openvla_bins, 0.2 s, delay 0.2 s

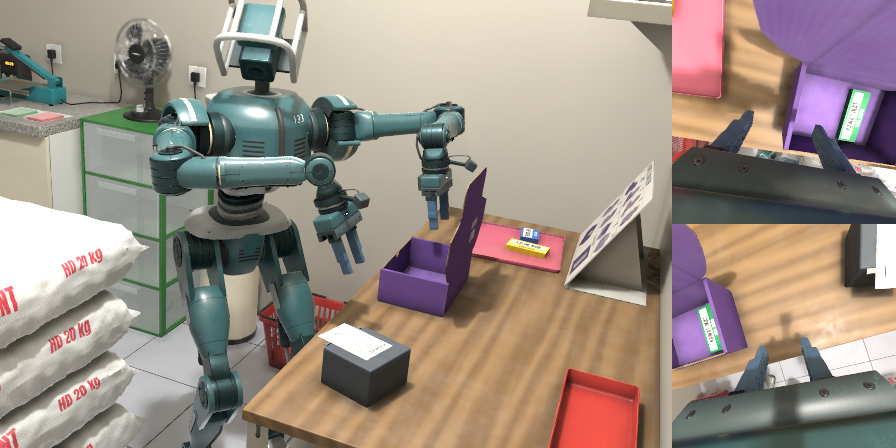R 35 81 1522, 32 92 23, -47 36 -80, 45. L 257 -11 1819, 9 96 26, -41 27 -87, 82. Base. Camera 1569, 8 -94 -34

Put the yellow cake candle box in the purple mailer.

128 128 128 128 128 128 105 144 117 158 125 131 126 189 128 128 128
